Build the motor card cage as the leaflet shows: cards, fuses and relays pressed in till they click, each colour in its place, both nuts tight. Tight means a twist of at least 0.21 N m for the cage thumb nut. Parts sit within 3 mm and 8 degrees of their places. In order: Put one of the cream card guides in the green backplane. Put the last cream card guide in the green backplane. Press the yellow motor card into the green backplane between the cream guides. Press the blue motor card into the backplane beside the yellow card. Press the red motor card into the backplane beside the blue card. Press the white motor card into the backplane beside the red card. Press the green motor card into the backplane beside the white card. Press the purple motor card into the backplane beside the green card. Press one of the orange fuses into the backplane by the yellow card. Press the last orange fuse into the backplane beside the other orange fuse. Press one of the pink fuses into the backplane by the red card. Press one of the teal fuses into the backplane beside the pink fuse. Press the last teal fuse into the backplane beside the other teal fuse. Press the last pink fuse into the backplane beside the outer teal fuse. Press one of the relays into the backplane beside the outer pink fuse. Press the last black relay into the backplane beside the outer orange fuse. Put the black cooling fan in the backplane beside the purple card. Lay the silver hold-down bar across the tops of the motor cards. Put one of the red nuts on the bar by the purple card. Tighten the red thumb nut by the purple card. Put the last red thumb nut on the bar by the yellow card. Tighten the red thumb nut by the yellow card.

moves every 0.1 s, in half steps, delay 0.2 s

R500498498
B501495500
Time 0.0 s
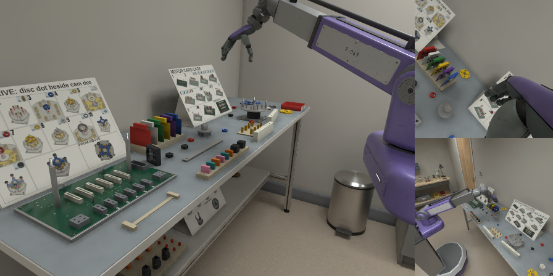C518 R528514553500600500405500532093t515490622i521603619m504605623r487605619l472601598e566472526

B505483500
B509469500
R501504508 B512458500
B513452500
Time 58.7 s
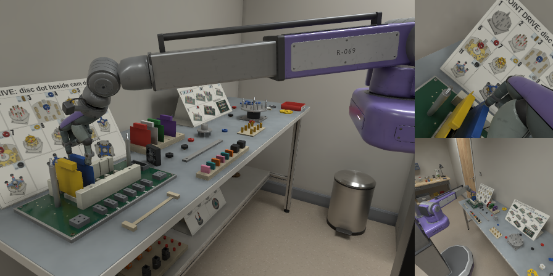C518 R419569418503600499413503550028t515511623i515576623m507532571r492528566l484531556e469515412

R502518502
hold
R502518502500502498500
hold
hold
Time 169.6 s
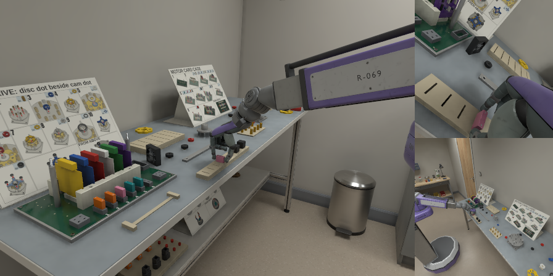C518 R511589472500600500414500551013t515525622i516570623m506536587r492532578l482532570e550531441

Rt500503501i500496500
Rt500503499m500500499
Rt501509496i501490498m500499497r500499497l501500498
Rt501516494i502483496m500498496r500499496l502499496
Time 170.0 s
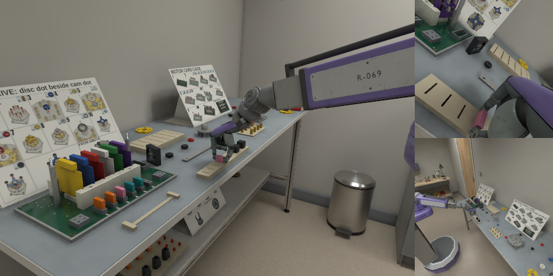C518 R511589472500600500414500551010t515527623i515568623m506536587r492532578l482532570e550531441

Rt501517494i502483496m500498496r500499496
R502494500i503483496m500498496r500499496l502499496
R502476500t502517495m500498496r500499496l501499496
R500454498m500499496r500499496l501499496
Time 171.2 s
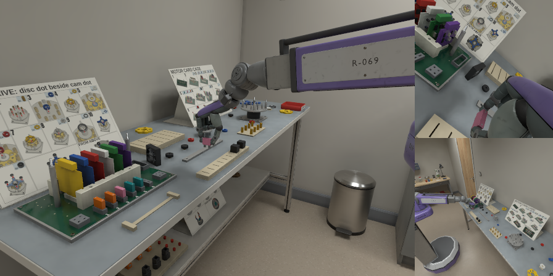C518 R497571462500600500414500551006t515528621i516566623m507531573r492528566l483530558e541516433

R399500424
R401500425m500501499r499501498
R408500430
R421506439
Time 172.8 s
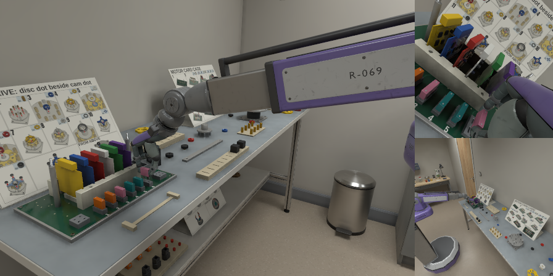C518 R458583432500600500414500551006t516528621i516567623m507533570r492529564l483531557e505526409

R502506498
R502510500
R502510500
R502508500
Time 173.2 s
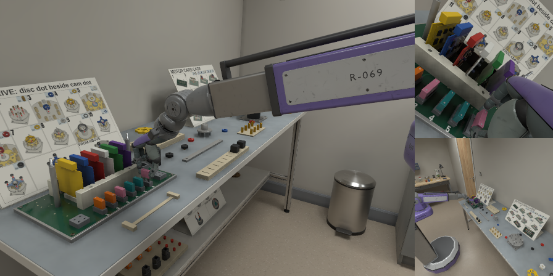C518 R458585432499600502415498553006t516528621i516567623m507533570r492529564l483531557e506528407

hold
hold
Rt503518494i502482495
Rt504527489i504471491m500500501r500500499
Rt505532485i505466487
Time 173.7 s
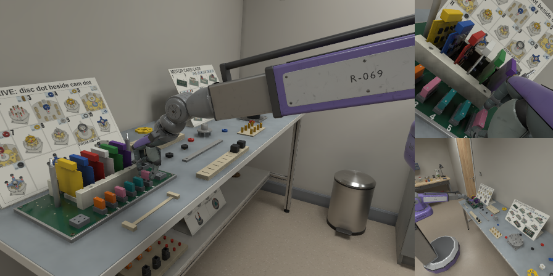C518 R458586432498600502415498553006t516528621i516567623m507533570r492529564l483531557e506529407

R502506502t505533485m501500500
R502510502i506465487m500500499
R502514500
R500518500
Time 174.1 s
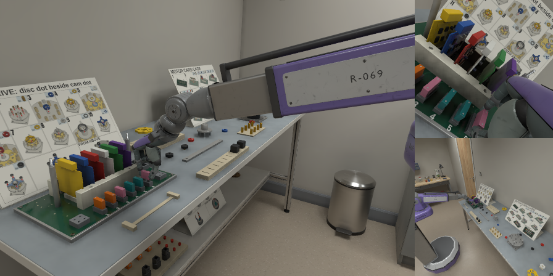C518 R458586432498600502415498553006t515529621i515566623m507532571r492529564l483531557e506530408

R500520500
R502522500
R502518502
R500518502
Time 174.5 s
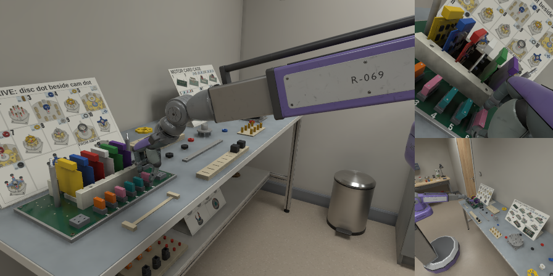C518 R458588432498600502415497553005t516529621i516566623m507532570r492529564l483531557e506531408

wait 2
R500516502t502521493i503478494
R500512502t500504499i500496499r500500499
R500510500t500499500i499500500r500500501
R500508500i499500500r499500500
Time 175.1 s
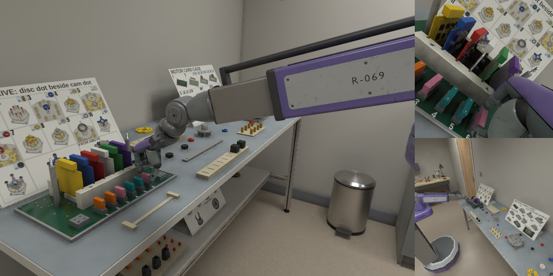C518 R458588432498600502415497553006t516529621i517566623m507532570r492529564l483531557e506531408

R500500502t500499500i500501500r500500499
R502490502r500500499
R502472500t500497500i500503500
R504452501t500494500i500506500m500500503r500500503l500501504
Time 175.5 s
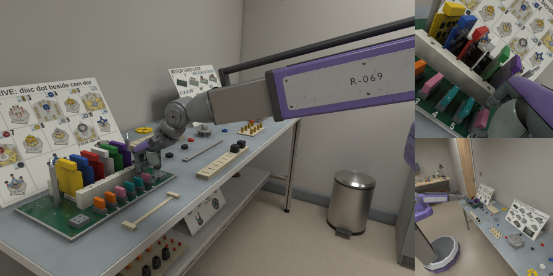C518 R458588432499600502415498553009t515526621i516569623m507532570r492529565l483531557e505532408

R509438507t500494500i499505500m500502511l500500508
R520434521t500497500m500501508r499501509l500500510
R539450539m500503510l500500506
R559472558m499502507
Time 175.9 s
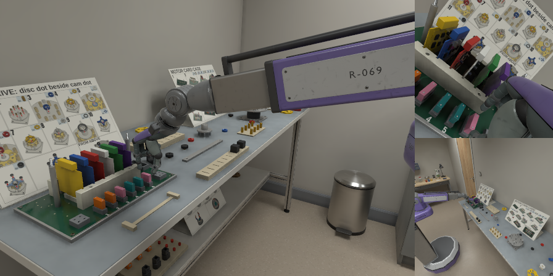C518 R459579433499600502415498553017t515521622i516574623m507533574r492529567l482532560e507524408

R577488576m499502507r500501503l500501502
R587498590m500501503r500501503l500501502
R593500595m500501502l500501502
R593500593498498498500r500501502l500500504
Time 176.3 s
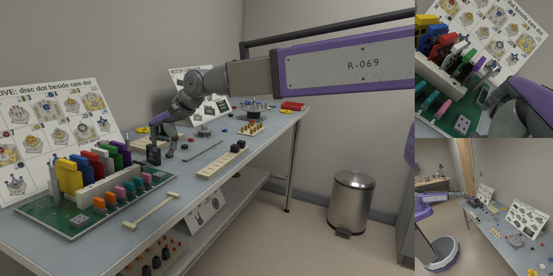C518 R471572445498600502415498553020t515520622i515575623m506535585r491530575l482532566e517518417

R591502592l500500503
R591502592
R591500592
R593500593
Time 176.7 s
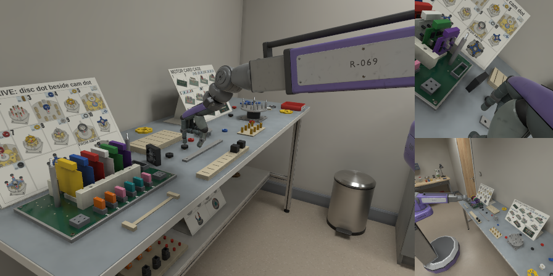C518 R491572465499600500415499552020t515520622i515574623m506536586r491531578l482532570e533518435

R593500595500500498500
R591500592500498498500
R589500592
R586502586
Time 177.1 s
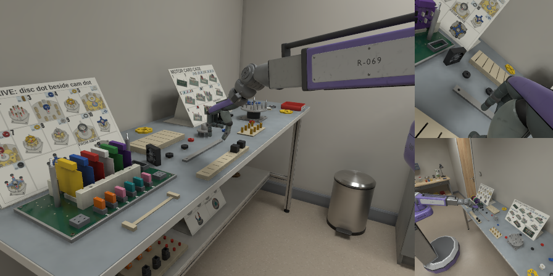C518 R511573485499600500415499552020t515520622i515574623m506536587r491531579l482532570e549518453

R571510572500500498500
R552520551
R528532530
R515536512
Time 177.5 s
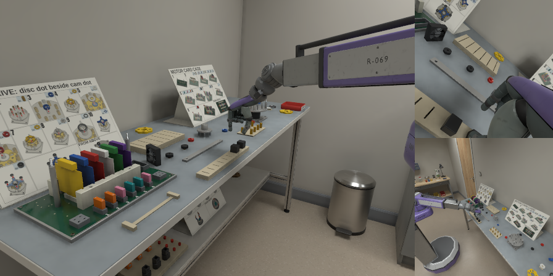C518 R530575505499600500414499551020t515520622i515574623m506536587r491531579l482532570e566521472

R504522502
hold
R498500498
hold
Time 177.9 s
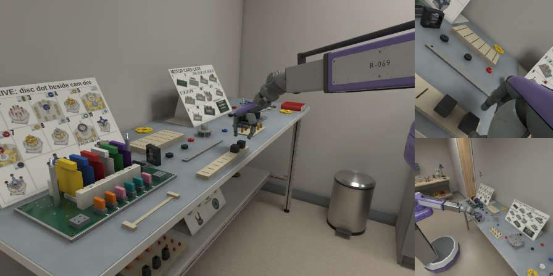C518 R533580508500600500414500551020t515520622i515574623m506536587r491531579l482532570e567525474

hold
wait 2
R499500496
hold
R500498498
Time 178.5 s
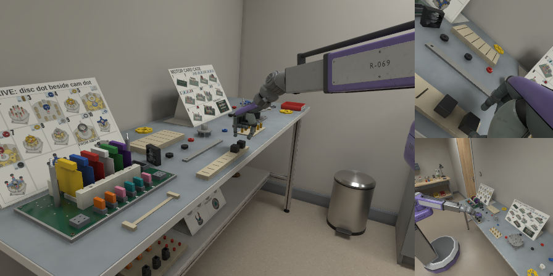C518 R533581508500600500414500551020t515520622i515574623m506536587r491531579l482532570e567525474

hold
hold
R500512498t500503501i500494500
R498524498t500504501i500492500
R498528498t500504500i500492499
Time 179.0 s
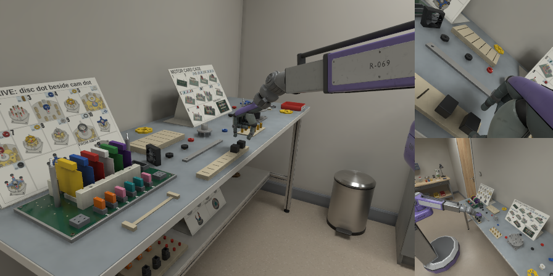C518 R533581508500600500414500551020t515520622i515574623m506536587r491531579l482532570e567525473

R500524500t499505500i500493499
R500518498t499505500
R500512498t500505500i500504501
Rt501501500i500503501
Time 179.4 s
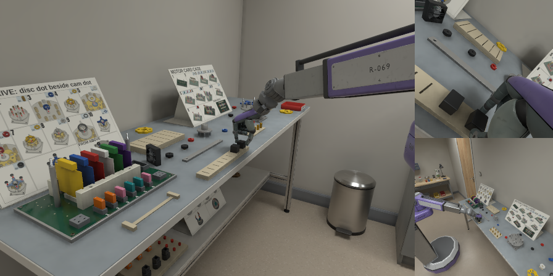C518 R533587508500600500414500551010t515526622i515565622m506536587r491531579l482532570e566530474

Rt501506498i501495499m500500499r500500498l501500499
R500500500t502515495i502484497m500498496r500499496l501499497
Rt502519493i503480495l502499496
Ri502482496m500498496r500499496l502499496
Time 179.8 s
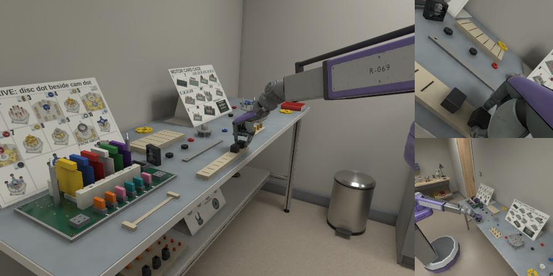C518 R533588508500600500414500551007t515529622i516566623m506536586r491531578l482532570e566531473

Rm501498496r500499496l502500496
Rm501499496r500499496l501499496
Rm500499496r500499496l501499496
Rm500499496r500499496l500499496
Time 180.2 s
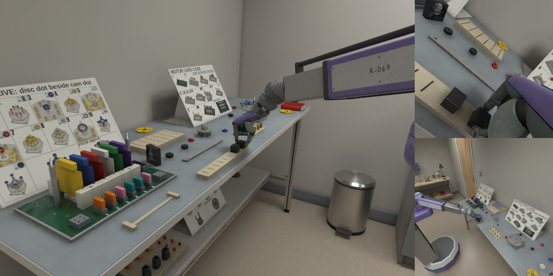C518 R533588508500600500414500551005t515529622i515564623m507533581r492530573l484531564e566531474

R500494498m500499496r500499496
R500478498i502484496m500499496r500499496l500500498
R500458498m500499496r500499496
R495438493
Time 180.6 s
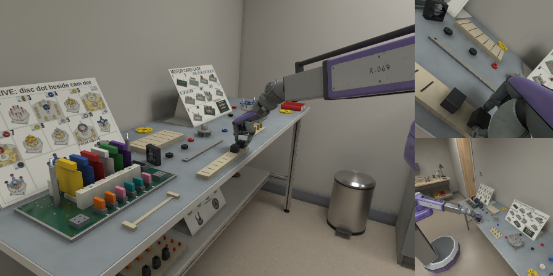C518 R533587508500600500414500551004t515529622i515564622m507532576r492529569l483530559e566531473

R486424486m500500497r500500497l500501499
R473434472
R459454460
R441478444m500500498r500500497
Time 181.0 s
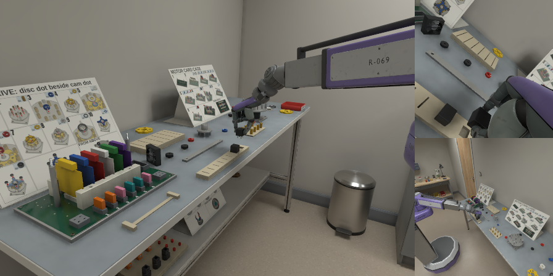C518 R530574505500600500414500551004t515529622i515565623m507532572r492528566l483530557e565521472

R426498430
R417506421
R414506416
R414506414
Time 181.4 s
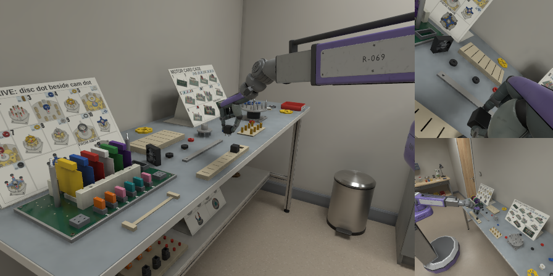C518 R517570493500600500414500551004t515529622i515565623m507532570r492528564l483531557e555516461

R414506416
R412508416
R412508416
R414506416
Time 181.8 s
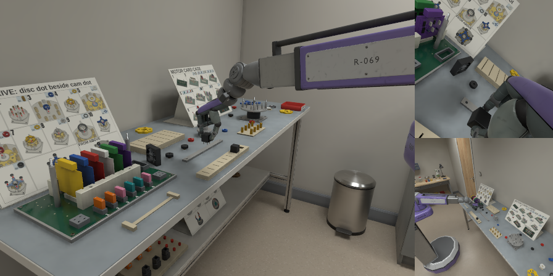C518 R497572474500600500414500551004t515529622i515565623m507532570r492528564l483531557e540517445

R416506419
R417506421
R421508425
R437516439
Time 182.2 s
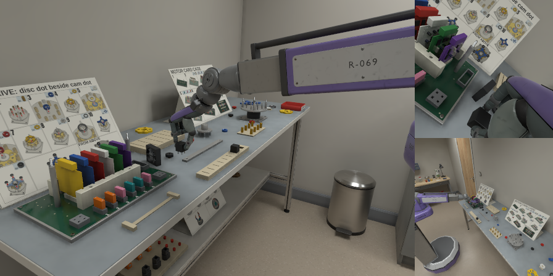C518 R478574456500600500414500551004t515529622i515565623m507532570r492528564l483531557e524519430

R455526456
R477532477
R491534491
R498522498
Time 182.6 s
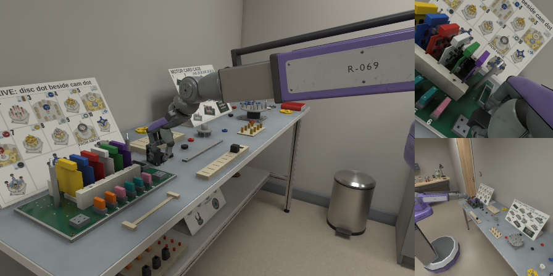C518 R465579444500600500414500551004t515529622i515565623m507532570r492528564l483531557e512522419

hold
hold
hold
hold
hold
